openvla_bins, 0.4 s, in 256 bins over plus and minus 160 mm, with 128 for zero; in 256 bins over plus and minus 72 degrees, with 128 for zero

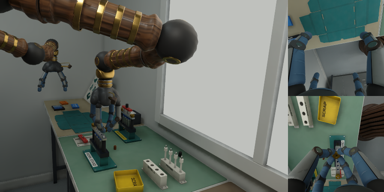R -165 136 968, -3 98 21, -95 -9 30, 19, tips 0 -18 179, 19 0 179, 0 21 178, -21 0 179. L -621 -61 1549, -4 98 20, 88 13 -46, 195, tips 0 110 179, 110 0 179, 0 -110 179, -110 0 179. Camera 520, 4 -98 -20

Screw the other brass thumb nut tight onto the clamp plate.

124 130 127 128 126 128 6 127 127 128 128 127 128 128 128 128 128 129 128 128 128 128 128 128 128 255 128 128 128 128 128 128 128 128 128 128 128 128
